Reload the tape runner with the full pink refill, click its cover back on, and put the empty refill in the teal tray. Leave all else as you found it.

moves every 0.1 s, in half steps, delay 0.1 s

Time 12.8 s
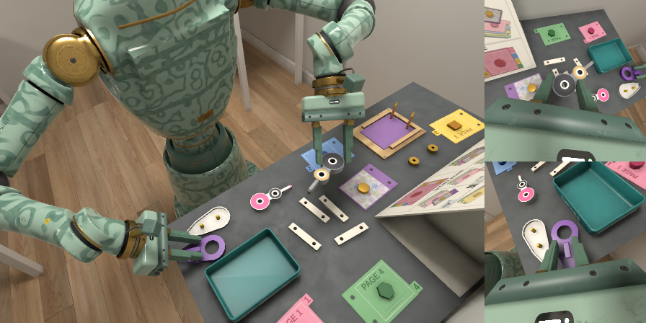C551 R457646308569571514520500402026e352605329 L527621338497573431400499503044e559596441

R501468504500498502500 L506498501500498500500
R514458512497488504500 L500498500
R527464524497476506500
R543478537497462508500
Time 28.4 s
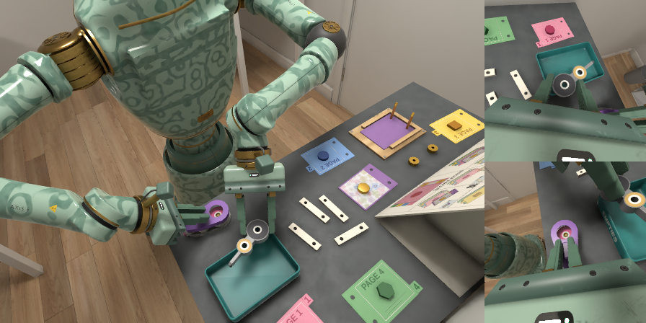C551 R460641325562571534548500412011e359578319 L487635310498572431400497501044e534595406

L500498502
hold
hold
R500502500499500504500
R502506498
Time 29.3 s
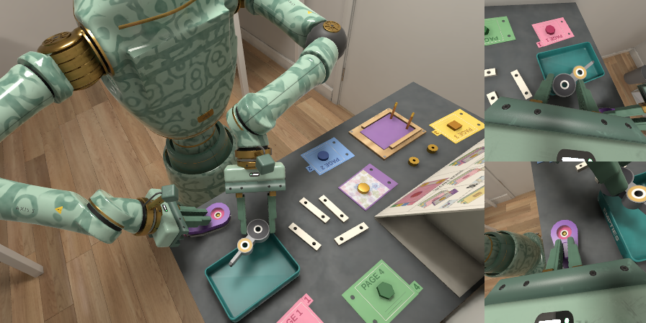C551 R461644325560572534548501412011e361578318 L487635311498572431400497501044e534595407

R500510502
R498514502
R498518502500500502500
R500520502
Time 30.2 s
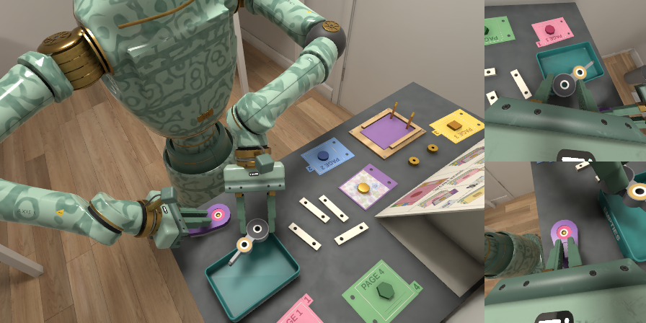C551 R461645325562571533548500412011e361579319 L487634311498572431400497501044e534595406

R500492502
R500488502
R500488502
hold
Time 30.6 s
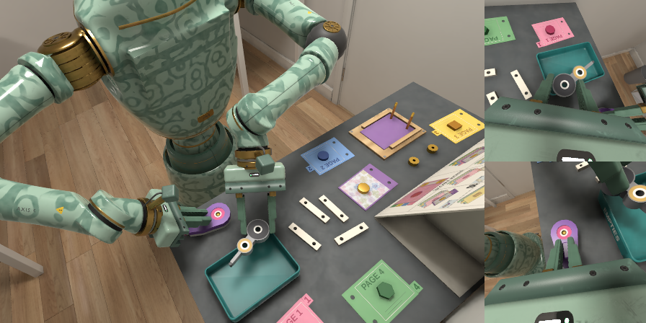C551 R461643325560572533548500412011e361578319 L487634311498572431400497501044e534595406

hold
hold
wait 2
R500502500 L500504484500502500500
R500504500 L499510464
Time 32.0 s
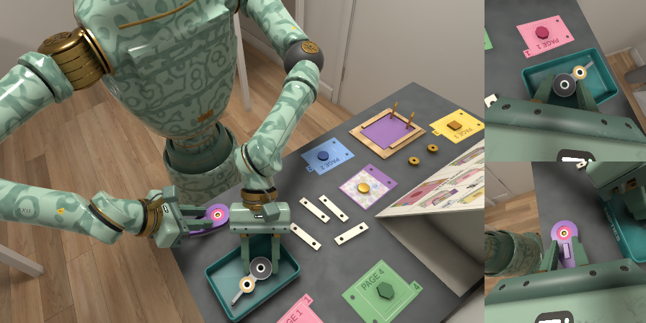C551 R461644325560572534549500413026e361578318 L487646295494572431400496505044e521602400

hold
L498506500
hold
L500498502
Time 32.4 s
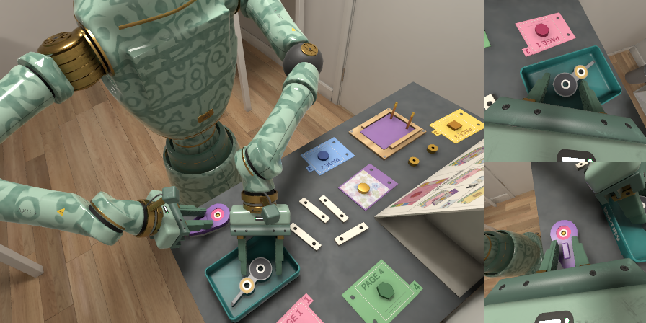C551 R461644325560572534549500413026e361578318 L487648295494572431400497505057e520603400

hold
hold
hold
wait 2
R496482499 L500480502
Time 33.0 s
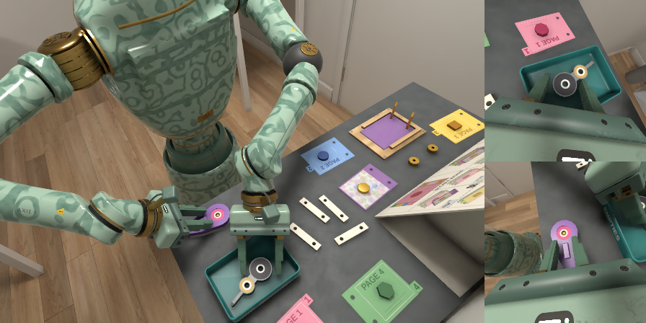C551 R461644325560572534549500413026e361578318 L487648295494572431400496505057e520603400

R488464496 L499458506
R473454488 L499446520
R457446477 L503442537
R447444472 L506444557
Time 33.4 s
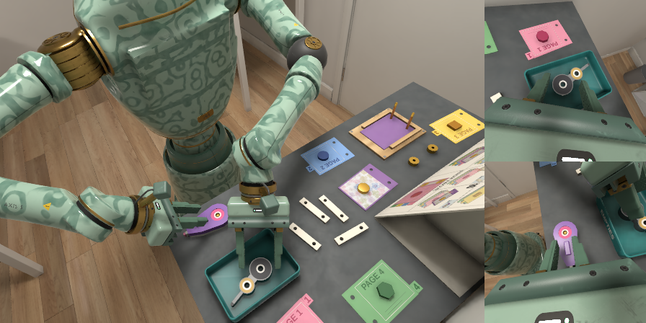C551 R458638323560572534548500413026e357577320 L487641297494572431400496505057e524599401

R447448472 L504448569
R459460478 L503462559
R474474486 L502476539
R487486492 L501490518
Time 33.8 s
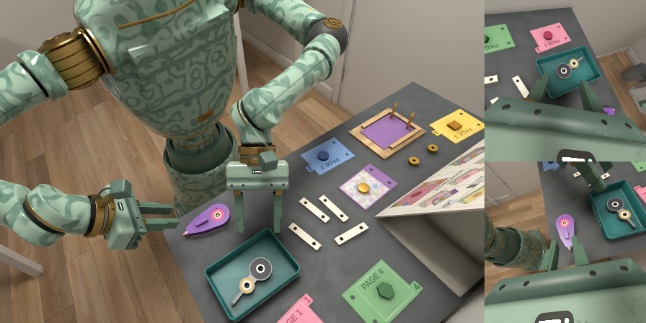C551 R447627318560572533548500413026e347577327 L488630311494572431400496505057e536594407

L501496506
hold
hold
hold
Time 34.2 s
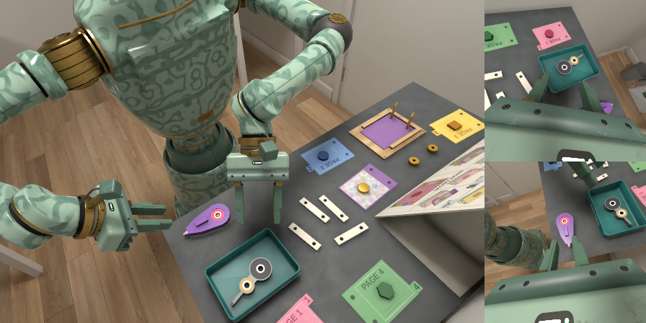C551 R445625316560572534549500413026e346577327 L488629313494572431400496505057e537593408

hold
hold
hold
hold
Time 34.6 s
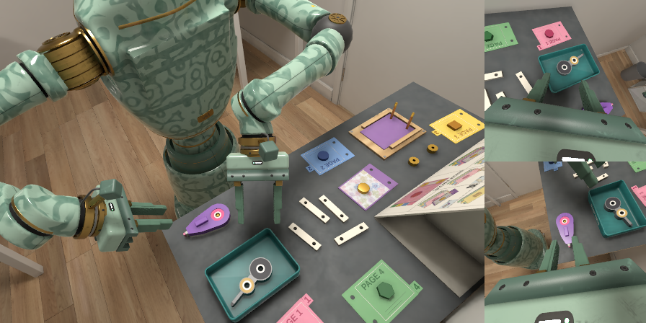C551 R445625316560572534549500413026e346577327 L488629313494572431400496505057e537593408

hold
hold
hold
hold
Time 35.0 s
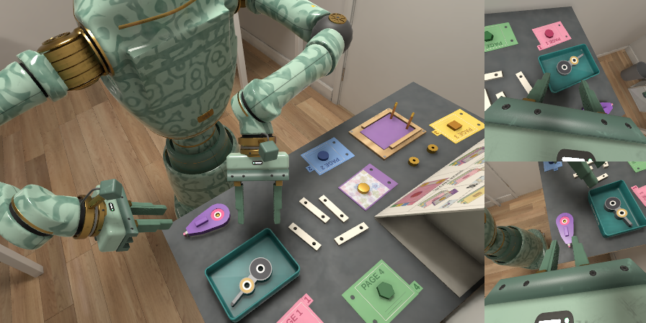C551 R445625316560572534549500413026e346577327 L488629313494572431400496505057e537593408

done
